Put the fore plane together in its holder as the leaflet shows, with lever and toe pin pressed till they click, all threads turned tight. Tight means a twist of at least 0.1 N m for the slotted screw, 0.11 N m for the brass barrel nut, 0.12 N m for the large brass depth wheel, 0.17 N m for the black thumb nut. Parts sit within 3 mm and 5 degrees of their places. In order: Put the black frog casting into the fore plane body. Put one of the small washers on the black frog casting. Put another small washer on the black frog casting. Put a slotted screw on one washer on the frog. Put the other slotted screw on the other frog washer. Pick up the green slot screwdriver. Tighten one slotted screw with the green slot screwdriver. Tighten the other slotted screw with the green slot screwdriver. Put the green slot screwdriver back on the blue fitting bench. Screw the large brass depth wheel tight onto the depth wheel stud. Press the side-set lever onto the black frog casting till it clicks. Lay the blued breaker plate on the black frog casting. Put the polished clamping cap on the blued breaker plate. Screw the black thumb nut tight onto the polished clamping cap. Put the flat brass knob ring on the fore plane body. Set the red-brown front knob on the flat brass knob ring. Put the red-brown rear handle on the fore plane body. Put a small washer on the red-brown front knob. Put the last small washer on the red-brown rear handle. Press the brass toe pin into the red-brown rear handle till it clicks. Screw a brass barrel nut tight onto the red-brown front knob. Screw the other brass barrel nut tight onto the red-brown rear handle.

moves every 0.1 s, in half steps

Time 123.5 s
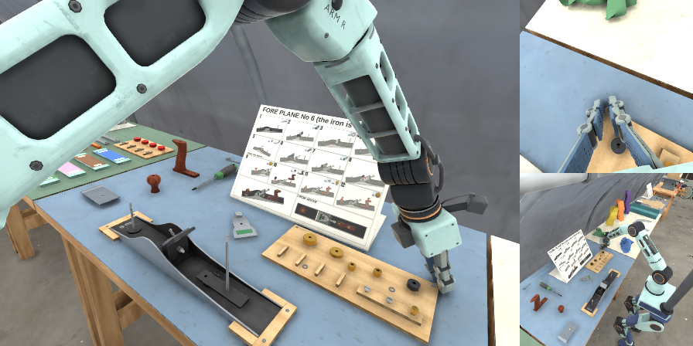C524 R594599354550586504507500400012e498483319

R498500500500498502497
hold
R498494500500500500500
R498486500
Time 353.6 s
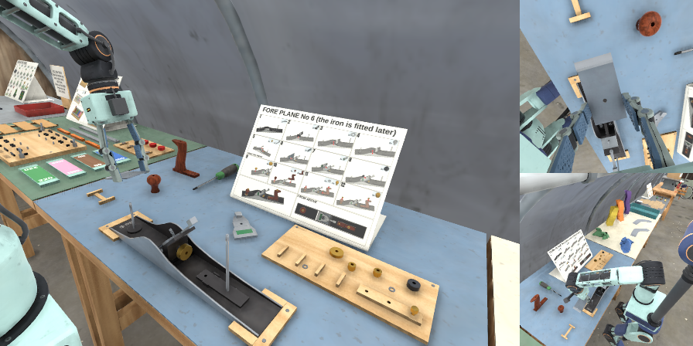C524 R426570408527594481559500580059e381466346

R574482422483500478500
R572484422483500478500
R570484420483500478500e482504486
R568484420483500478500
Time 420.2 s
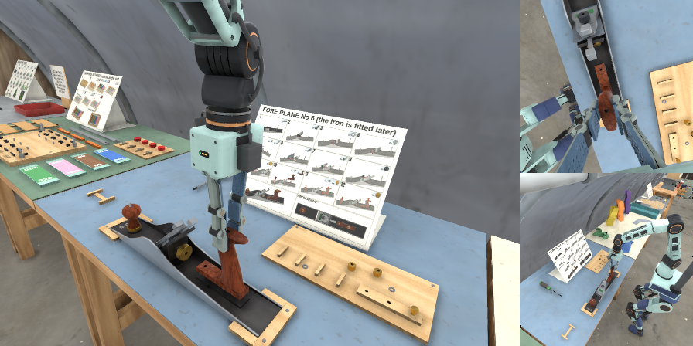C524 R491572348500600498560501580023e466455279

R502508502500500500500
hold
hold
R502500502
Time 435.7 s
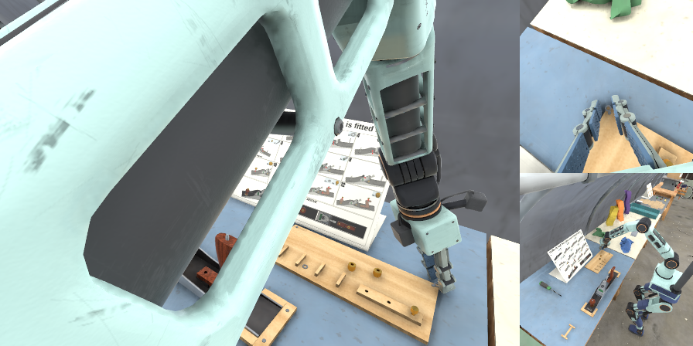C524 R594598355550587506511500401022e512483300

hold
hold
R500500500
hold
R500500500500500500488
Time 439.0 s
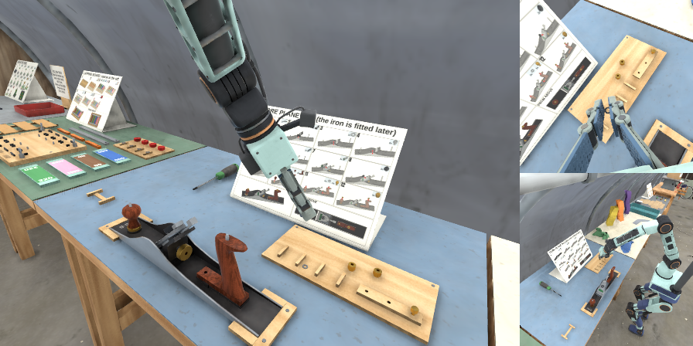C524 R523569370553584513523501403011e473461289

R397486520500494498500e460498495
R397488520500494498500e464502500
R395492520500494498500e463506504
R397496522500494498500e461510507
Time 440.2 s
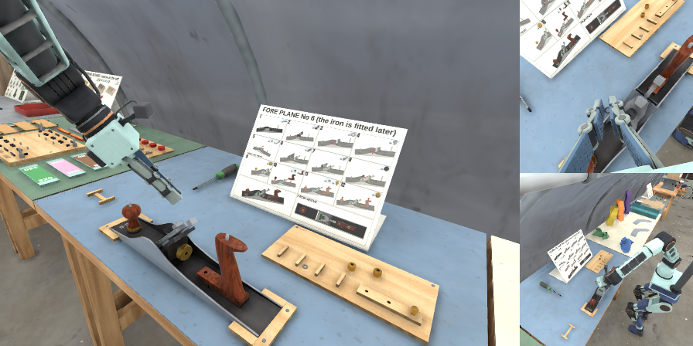C524 R454572384555581521535500406011e445474297

R398520526500494498500
R398518524
R403518523502496498500
R419516521502494498500
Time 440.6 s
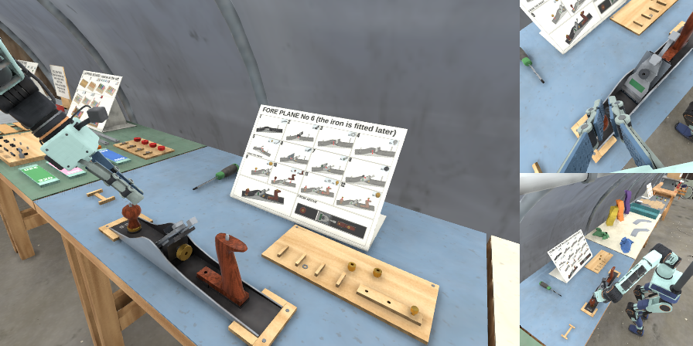C524 R432576389556580522538500407011e434487303

R442512515
R471506509
R492502503
hold
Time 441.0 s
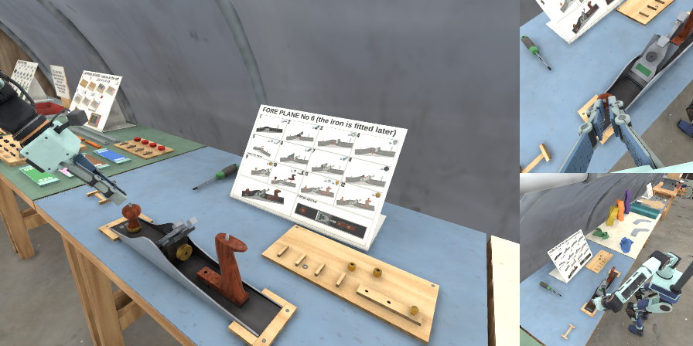C524 R424577391556579524539500408011e430493304

hold
R517506512500498500500
R532512522
R528516517
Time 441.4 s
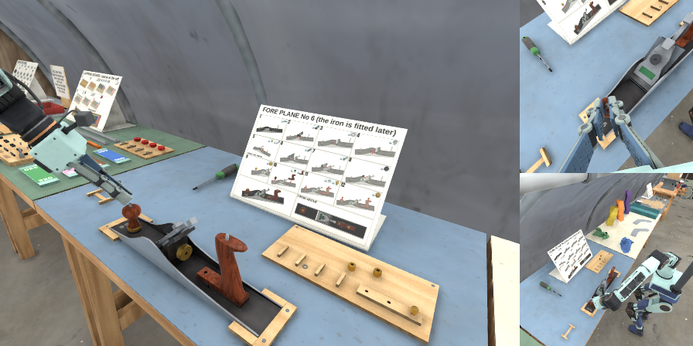C524 R427579393556579524540500408011e431494305

R513514508
R504514502
R502512500
hold
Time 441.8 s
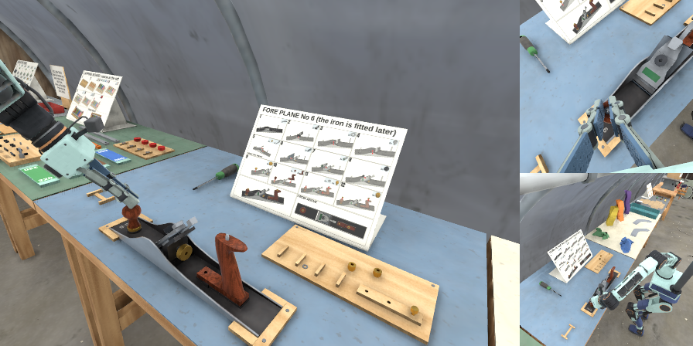C524 R429581394556579524540500408011e432495306

R500504500
hold
hold
R500504500500500500508
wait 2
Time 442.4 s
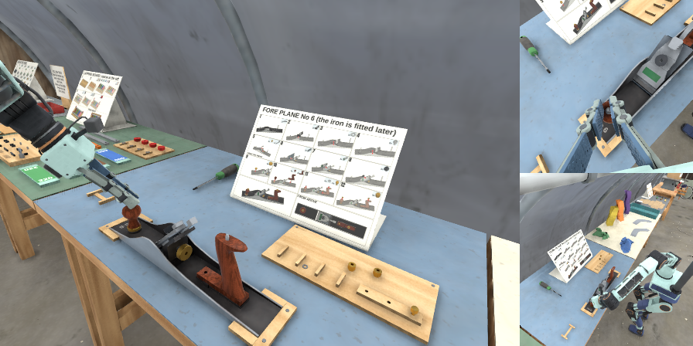C524 R429581394556579525540500408018e432495306

hold
hold
hold
R491486495
R483472488502506504500
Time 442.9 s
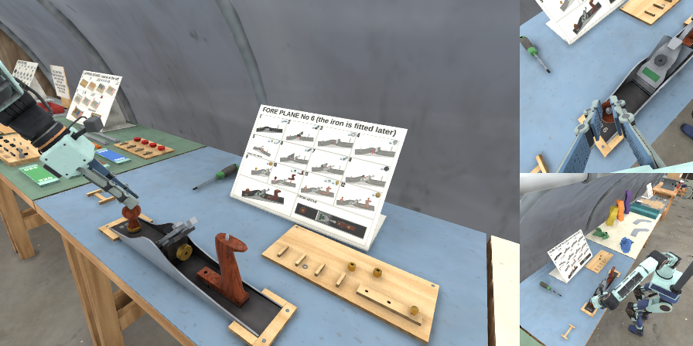C524 R428581394556579524540500408019e432494306

R502468480514528516500
R531474474525550527500
R558478471530562532500e538430468
R572480470528564532500
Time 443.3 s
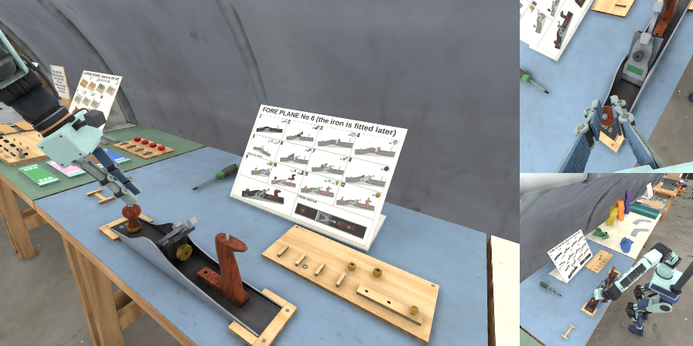C524 R432575390550584522514517402019e437483301

R589484478521552525500
R602488488512536518500
R607492495509526513500
R609492495507524509500
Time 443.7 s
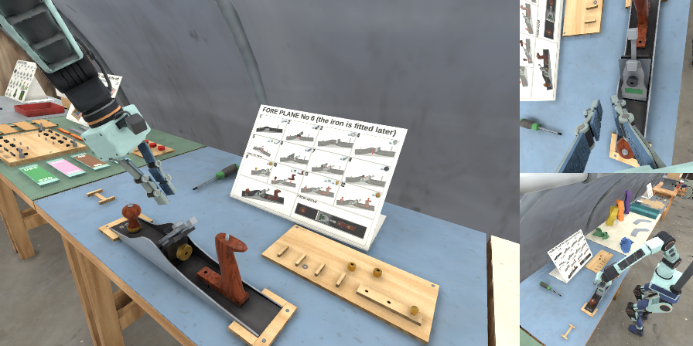C524 R455572386541589519474531409019e449471296

R610496493507528511500
R608504491510534515500
R609510485512546518500
R605516480514556522500
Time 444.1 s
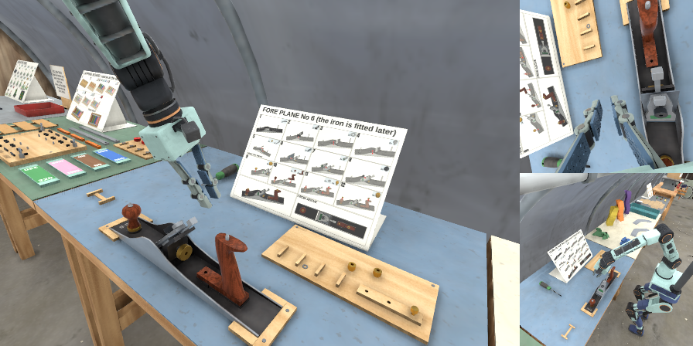C524 R476572384536592516452533419019e460467295

R601524480515566524500
R595528477515572526500
R592532475513576526500
R590532472509576525500
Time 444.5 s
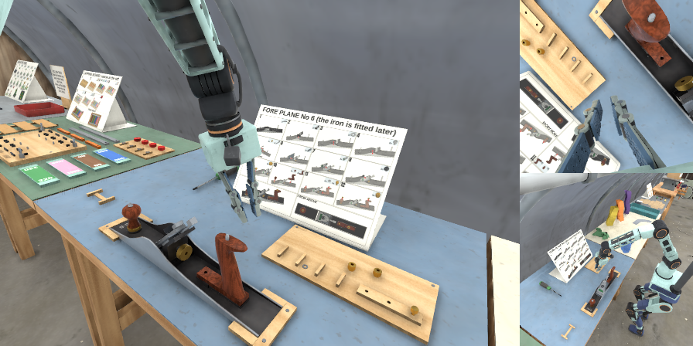C524 R501579378523597510409525466019e472467296

R588534474507578525500
R588532474505578523500
R588534474501578522500
R583532476500576520500e549532526
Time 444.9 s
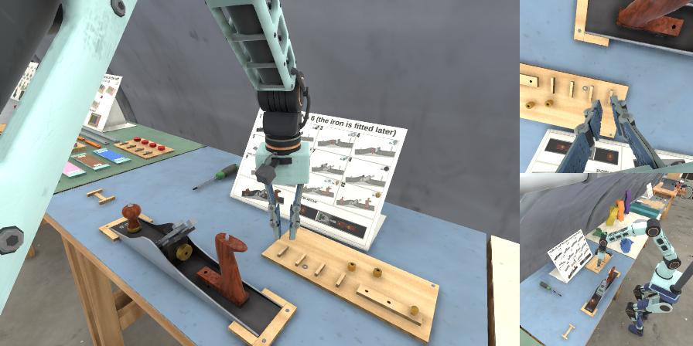C524 R520586373509600504403508525019e484472301

R573528479498566516500
R554520482497550512500
R529510489497528506500
R510504497
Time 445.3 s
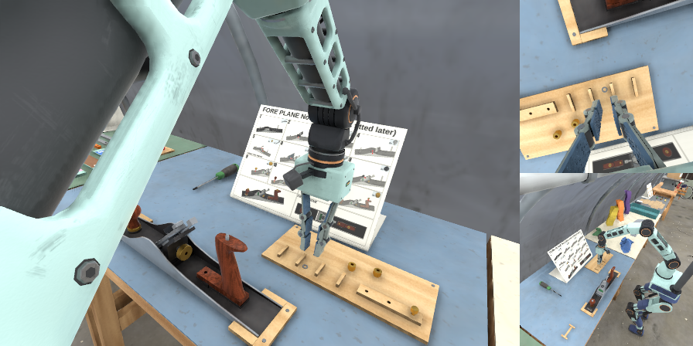C524 R533591369500600500420500560019e491477304

hold
hold
R488512482500498500481
R474524465
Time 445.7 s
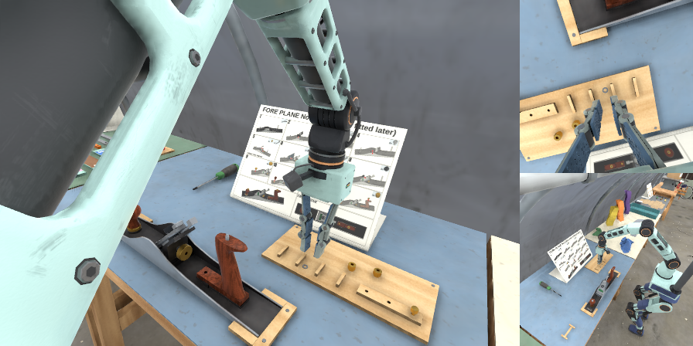C524 R532592367500600500420500560017e491476304

R470528462
R474526469
R484524480
R497522494
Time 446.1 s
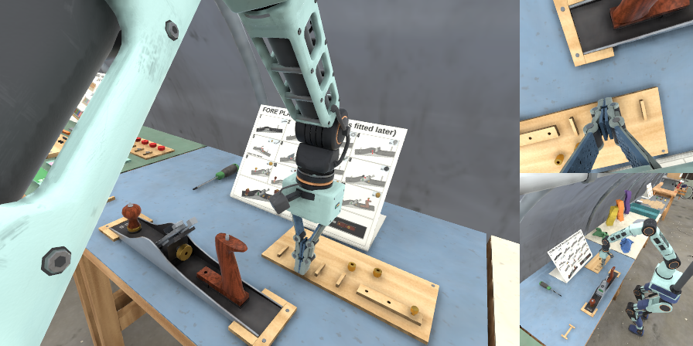C524 R527598361500600500419500559000e489474302

R504514502
R507504509
R512502518
R519502526
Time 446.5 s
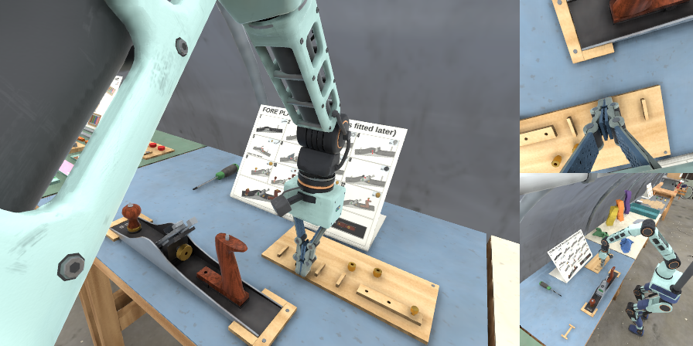C524 R528599362500600500419500559000e490476304

R524502531
R526502533
R528502536
R528502538
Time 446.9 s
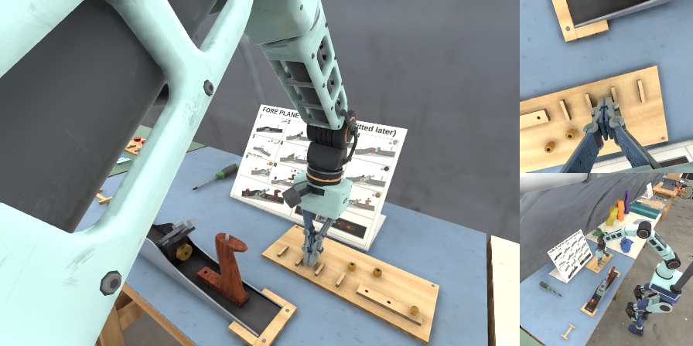C524 R534599370500600499420500559000e493482308

R526502535
R524502531
R514502518
hold
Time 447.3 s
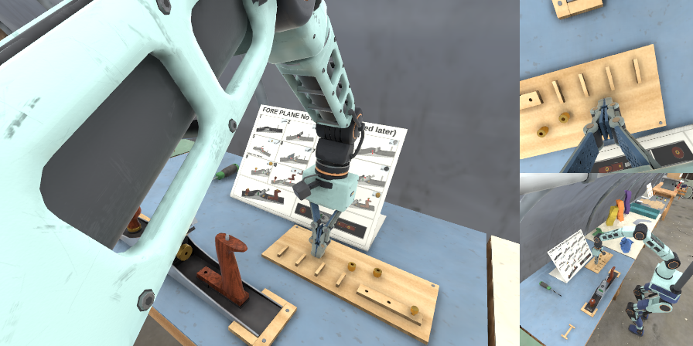C524 R538599376500600499420500559000e496487311

R500502502
R500502502
R500500502
R500492500
R498482500502496500500
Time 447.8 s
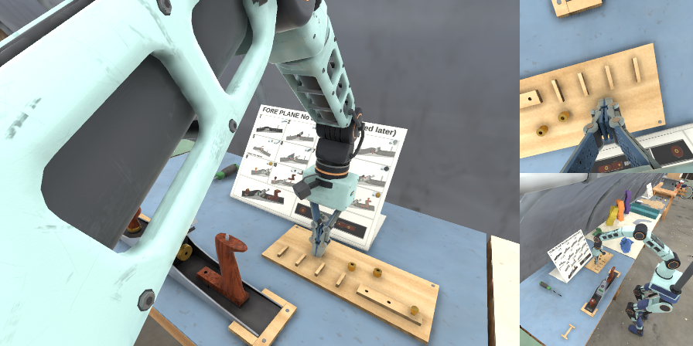C524 R538599376500600500420500559000e496487311

R498482500502484500500
R498488504500468500500
R497496506498448500500
R497500508500432500500
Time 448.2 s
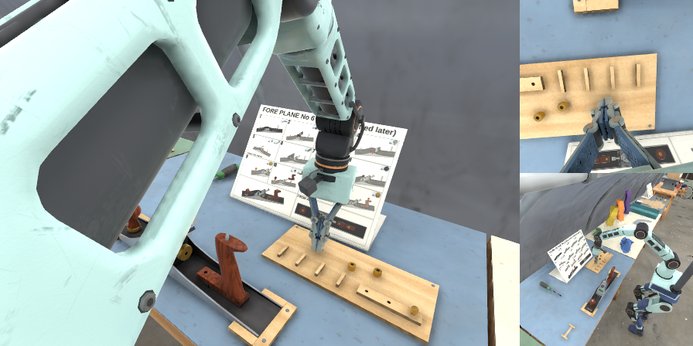C524 R538596377500600500407500538000e498486309

R495500509500426500500
R495500509500426500500e510504499
R495500509502424500500e510504499
R497500510502426500500
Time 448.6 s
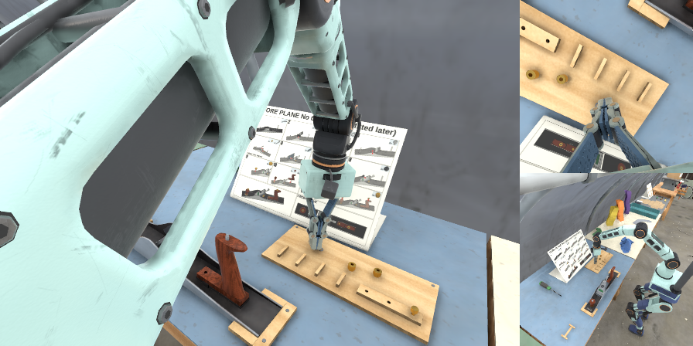C524 R537596379500600500402500481000e500486309

R497498510500426500500
R495498509500424500500
R497500510502426500500
R497500510502426500500
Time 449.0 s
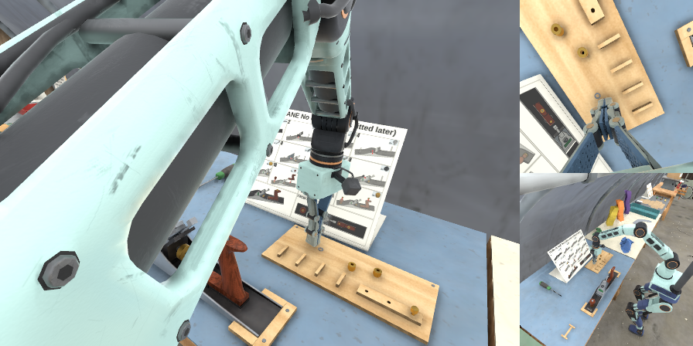C524 R536596381500600500428500431000e504488308

R497500508500436500500
R497500506500450500500
R500500504500472500500
R498500502500492500500
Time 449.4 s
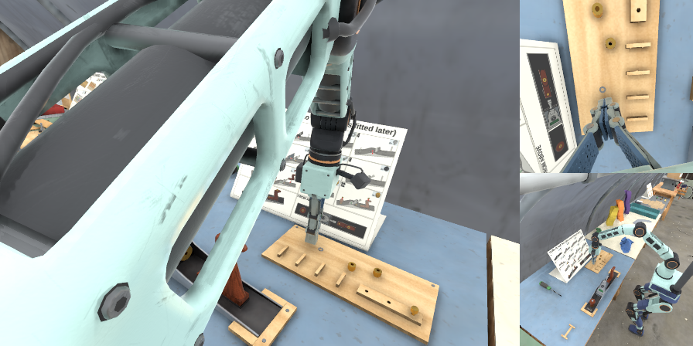C524 R536596382500600500458500409000e507489308

R498500500
hold
R502502500
R502508500
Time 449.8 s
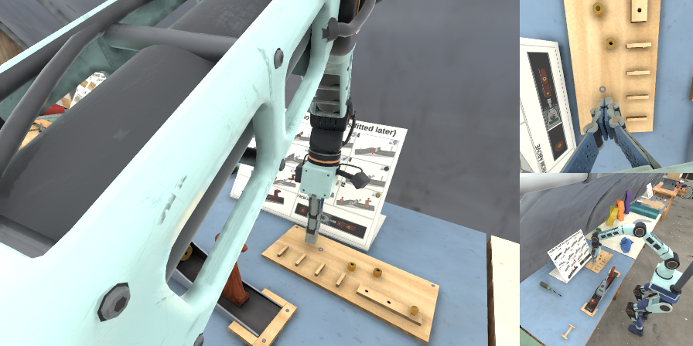C524 R535596382500600500458500409000e507489308

R502514498
R502516498
R504516498
R506510499
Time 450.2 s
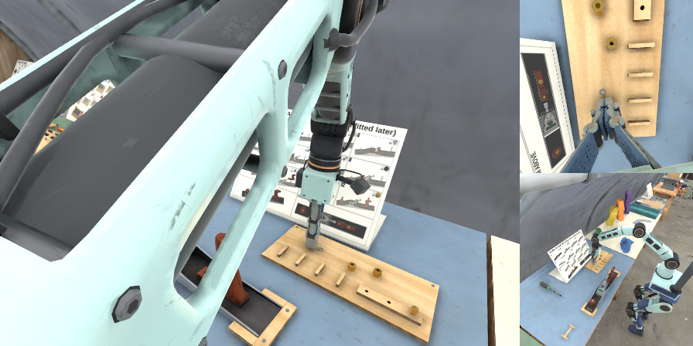C524 R536599382500600500458500409000e507490308

R511504495
R519502490
R528502487
R534502484500502500500
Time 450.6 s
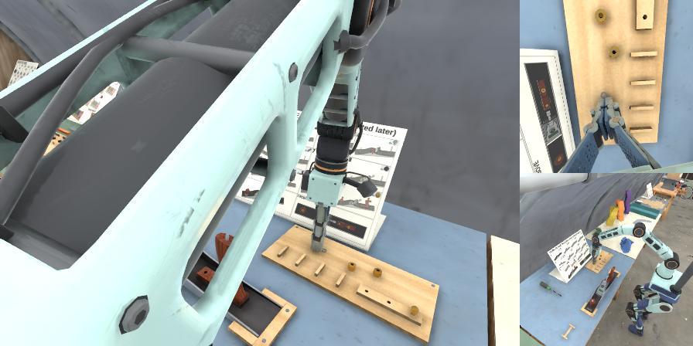C524 R539599381500600500458500409000e509491307

R538502482
R541502481
R541502481
R541502481
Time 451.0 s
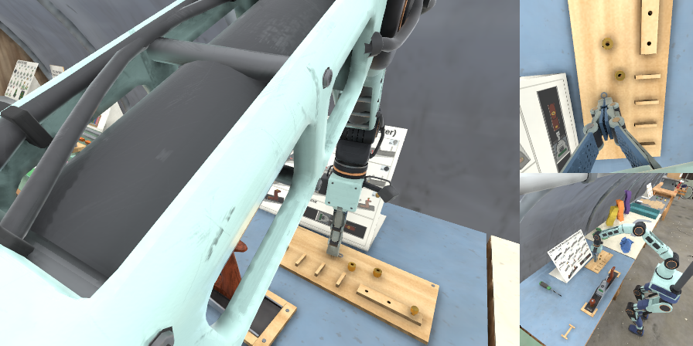C524 R548599376500600500458500409000e514491305

R540502483
R540502483
R543502481
R539502480
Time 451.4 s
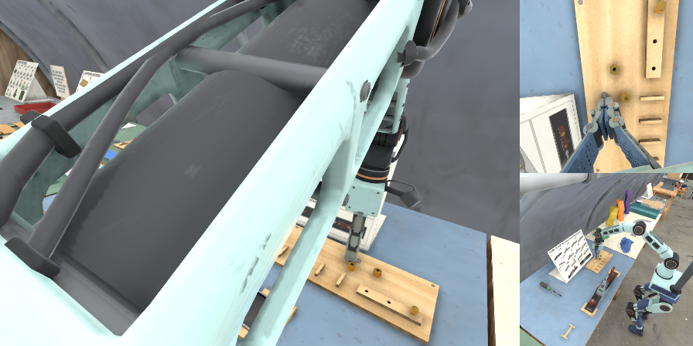C524 R557599372500600500458500409000e518492303

R534502484
R519502490
R508502497500500498500
hold
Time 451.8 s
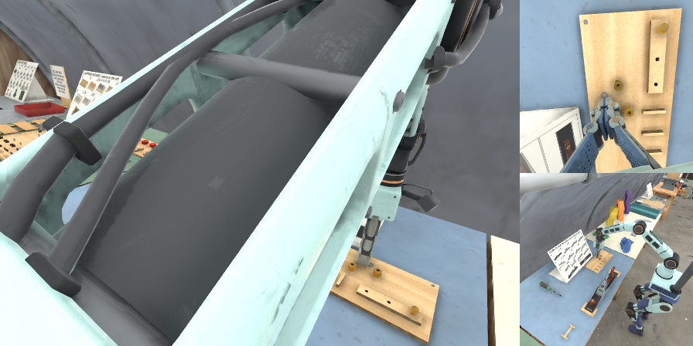C524 R562599370500600500458500409000e520492302

hold
R500500500
hold
R504500497
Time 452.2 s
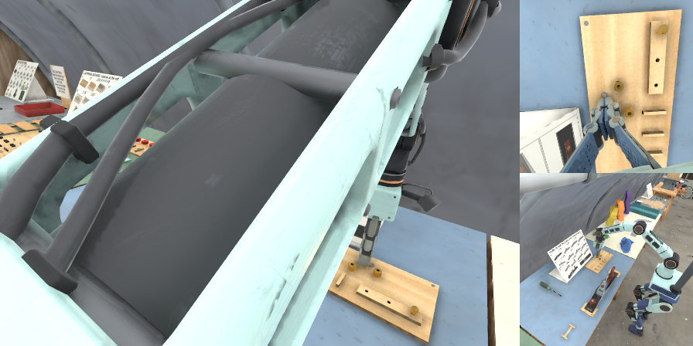C524 R562599370500600500458500409000e520492302

R513500493
R524502489
R530502485
R536502482
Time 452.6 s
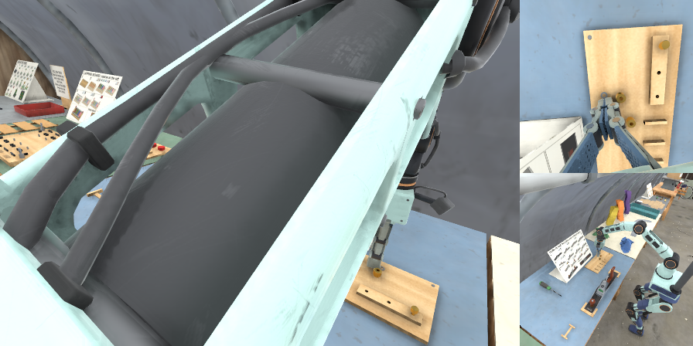C524 R567599367500600500458500409000e523493300

R538502482
R538502482
R541502481
R538502482
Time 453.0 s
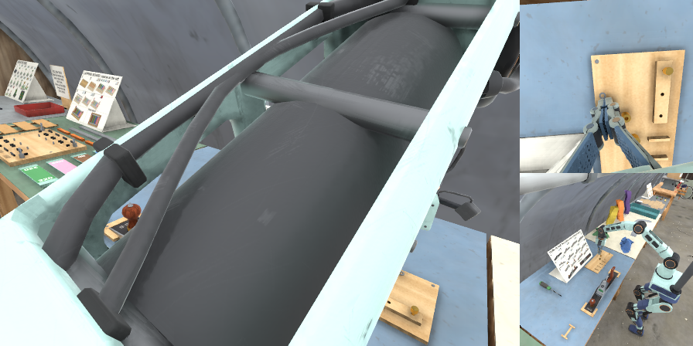C524 R576599363500600500458500409000e527495298

R534502484
R519502492
R506502497
hold
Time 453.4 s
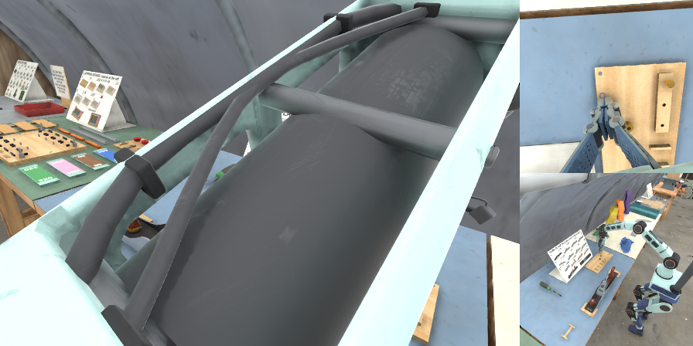C524 R580599361500600500458500409000e529496297

hold
R500500500
R500500500500502500500
R500500504500508500500
R501500506500514500500
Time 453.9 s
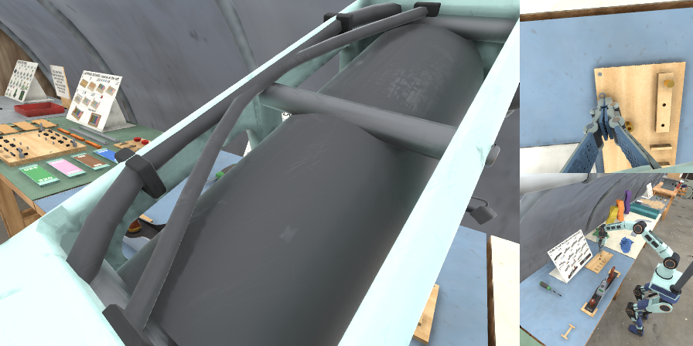C524 R580599361500600500455500411000e529496297

R506502503
R515502496
R522502488
R526502485
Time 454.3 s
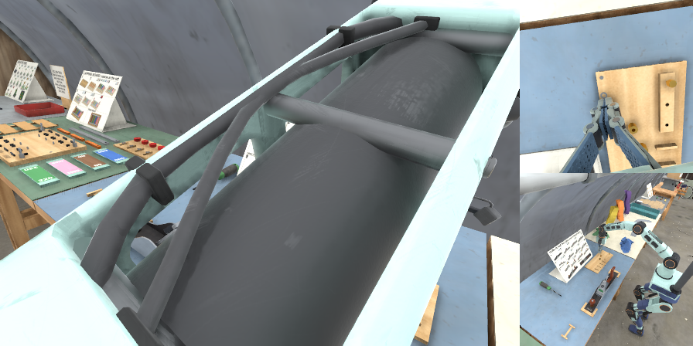C524 R583599361500600500452500412000e530498297

R528502485
R526502485
R517502490
hold
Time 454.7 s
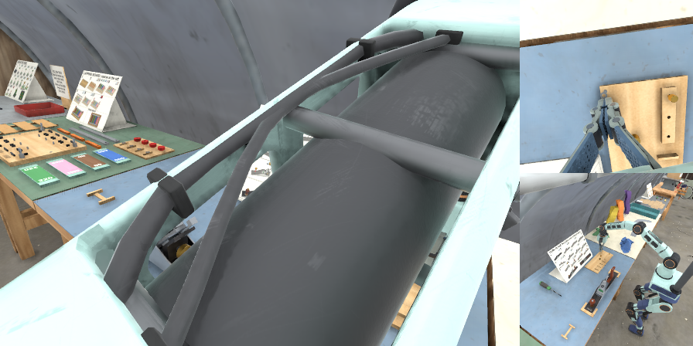C524 R588599358500600500452500412000e532499296

hold
hold
R502502498
R506502497500502500500
R509502495
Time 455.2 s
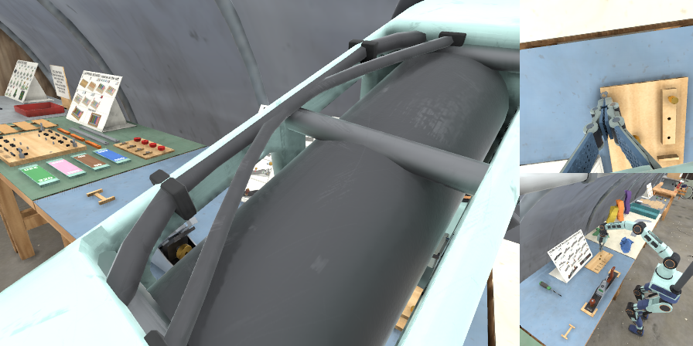C524 R588599358500600500451500413000e533500296

R509502495
R508502497
R508502497500502500500
hold
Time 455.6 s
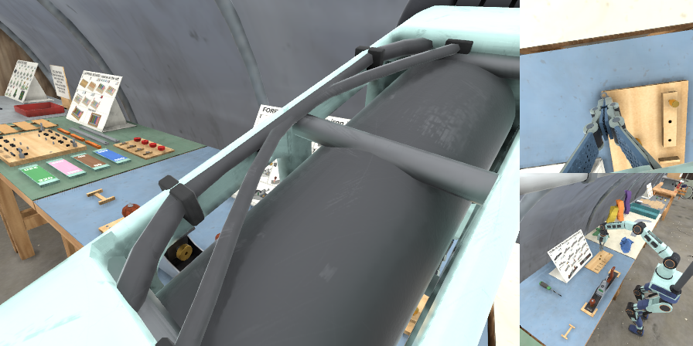C524 R590599357500600500450500413000e534500296

hold
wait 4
R498500502
R496498503
hold
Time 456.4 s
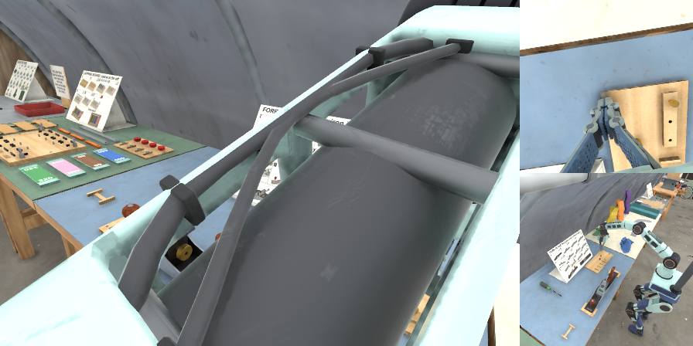C524 R590599357500600500450500413000e533500296

hold
hold
R498488502500500500522
R498480502500498498500
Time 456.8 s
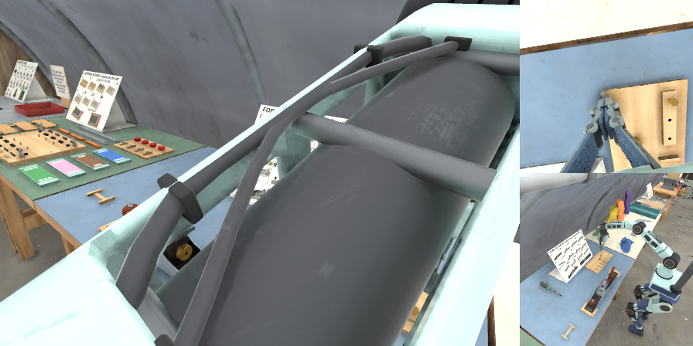C524 R589598357500600500450500413000e533500296

R500482498503486490500
R503492494504472480500
R505496493502456470500e461438493
R507498491499444460500
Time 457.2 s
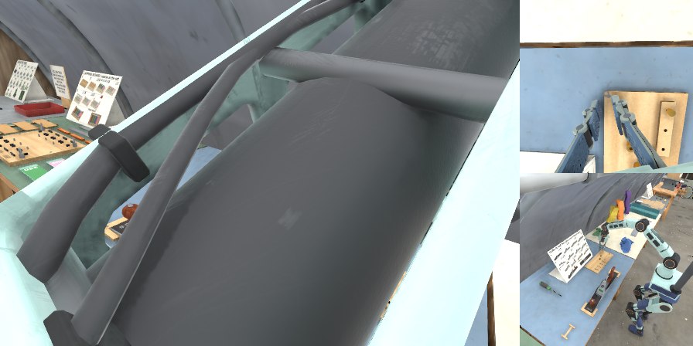C524 R590596356514599503470507405022e528490294

R509500489495438455500
R509500489491440455500
R507500493489450458500
R505498495490464469500
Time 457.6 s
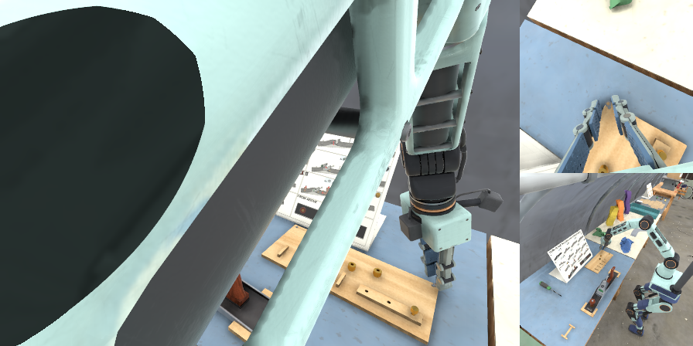C524 R592596354542590511516505401022e516479295

R504498497494480481500
hold
R500502498498500500500
R500500500
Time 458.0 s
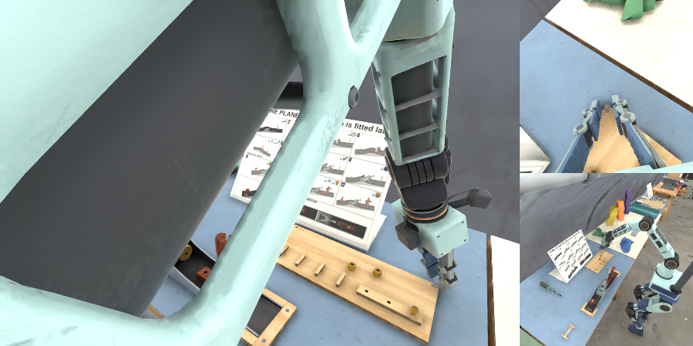C524 R592595354549586513525500403022e512478296

hold
R500502500
R504508502
R507514505
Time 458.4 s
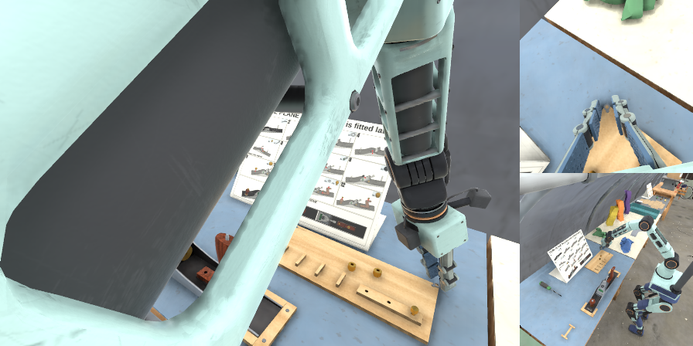C524 R593596354548587512525500403022e512479297

R507516505
R508512503
hold
hold
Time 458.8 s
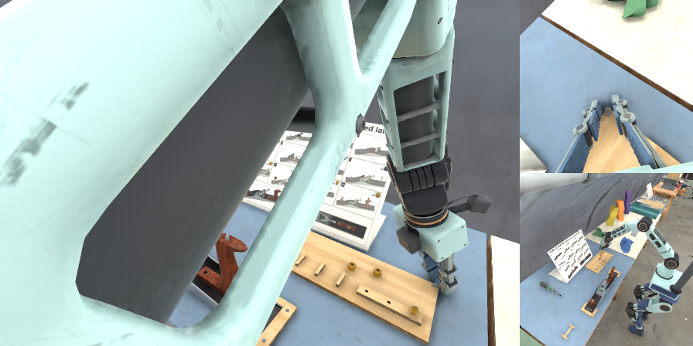C524 R594599355548587512525500403022e514481298

hold
R500500500500500500488
hold
hold
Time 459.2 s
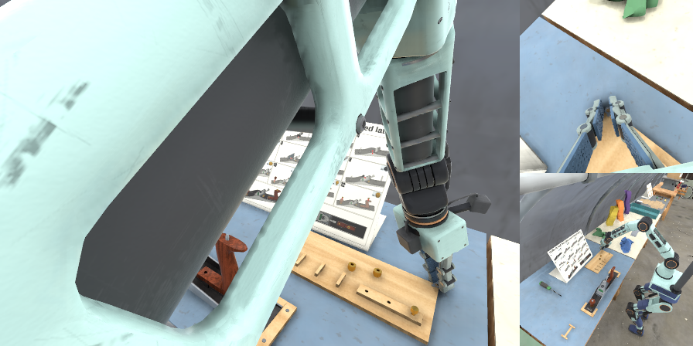C524 R594599355548587512525500403012e514481298

hold
R498500500500500500497
R498492500
R498482500
